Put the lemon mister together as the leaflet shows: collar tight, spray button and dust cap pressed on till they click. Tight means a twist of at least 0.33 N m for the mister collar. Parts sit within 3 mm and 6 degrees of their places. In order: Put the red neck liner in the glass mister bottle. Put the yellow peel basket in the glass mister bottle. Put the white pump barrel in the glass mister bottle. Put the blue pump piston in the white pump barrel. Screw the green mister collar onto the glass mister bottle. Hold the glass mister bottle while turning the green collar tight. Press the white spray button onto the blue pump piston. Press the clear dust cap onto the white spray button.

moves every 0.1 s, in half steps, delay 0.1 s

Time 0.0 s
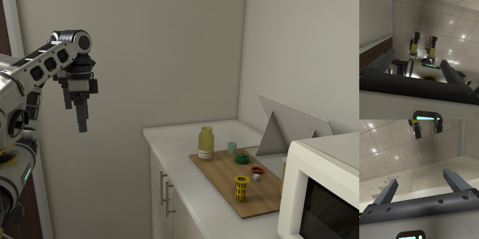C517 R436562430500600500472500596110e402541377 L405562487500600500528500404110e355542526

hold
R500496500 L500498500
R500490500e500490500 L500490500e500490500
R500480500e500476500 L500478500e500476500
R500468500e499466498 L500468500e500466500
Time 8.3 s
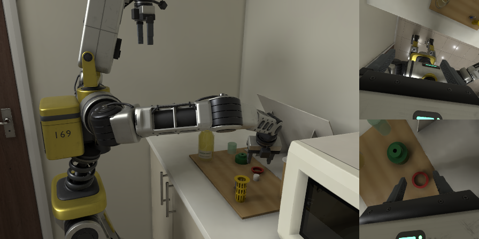C517 R579619493503587550600500494064e530549415 L469510520500600500542500409110e414491552

hold
R498518501
R497536502
R497534499
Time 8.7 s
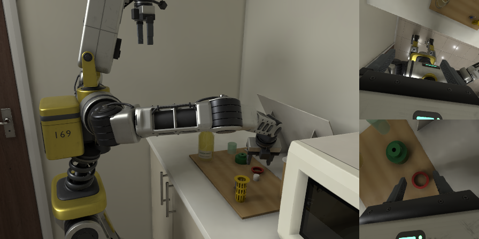C517 R578623493503587550600500494064e531551415 L469510520500600500542500409110e414491552

R500522500e500502507
R500510500e500496507
Re501502502
R500500500
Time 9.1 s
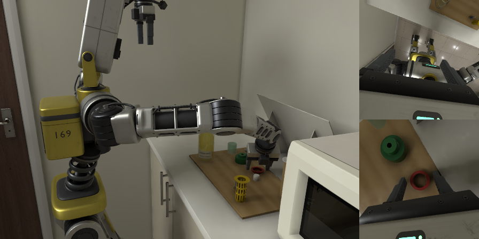C517 R578626493503586550600500494064e531552416 L469510520500600500542500409110e414491552

hold
R500502500500500500478
hold
hold
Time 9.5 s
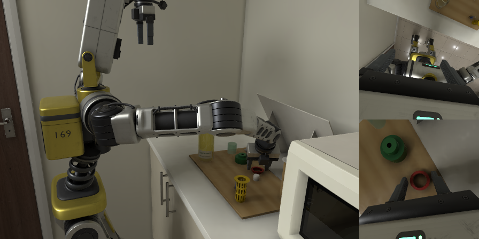C517 R578626493503586550600500494046e531552416 L469510520500600500542500409110e414491552

hold
R498496501
R493478504500502500500
R487460509
R476446521500504500500
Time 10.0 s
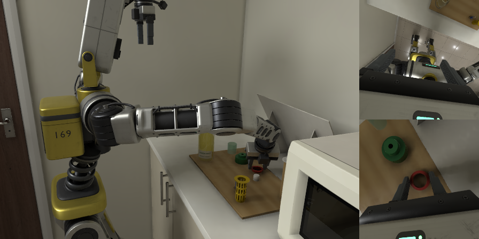C517 R577623494504586550600500493046e530549415 L469510520500600500542500409110e414491552

R465442533498508501500
R457436543498512501500e490452507
R452434551500514500500e487446516
R451438557500514500500e485450524
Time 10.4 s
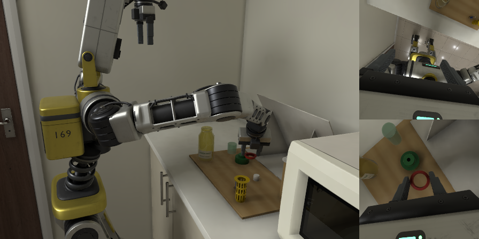C517 R569610502507587549599500486046e528537418 L469510520500600500542500409110e414490552

R450442562500516500500e485458532
R450446565500516500500
R448450566500516500500
R443456565500516500500
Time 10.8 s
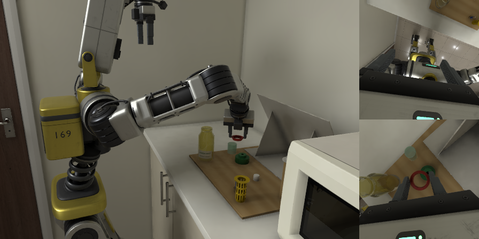C517 R558597515513587548597500474046e524527427 L469510520500600500542500409110e414491552

R438460561503516501500
R428464544503514501500
R424470522500512500500
R436482502500508500500
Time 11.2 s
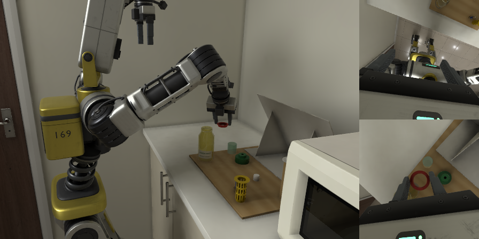C517 R543589527518586547593500464046e516516435 L469510520500600500542500409110e414491552

R457490490500506500500
R479496487
R494498494
R499500498
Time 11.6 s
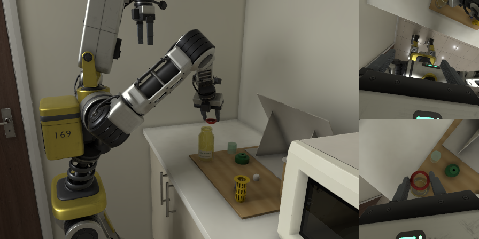C517 R535587525520586546592500460046e512511434 L469510520500600500542500409110e414491552

hold
R500500500
hold
R500500500
R494502494
R488502489
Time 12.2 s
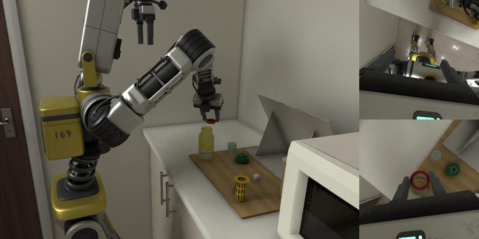C517 R535587525520586546592500460046e512511434 L469510520500600500542500409110e414491552

R484504487e489486495
R484506487e489486498
R486508490e492492498
R491508494e497496499
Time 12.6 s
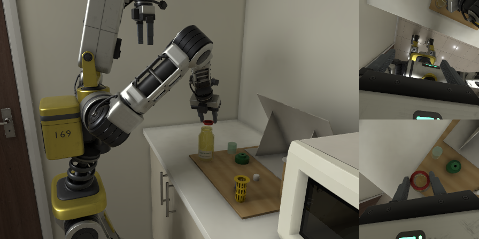C517 R532588522520586546592500460046e510508433 L469510520500600500542500409110e414491552

R496510498e499498503
R499512498
R499516498
R500518500e508510504
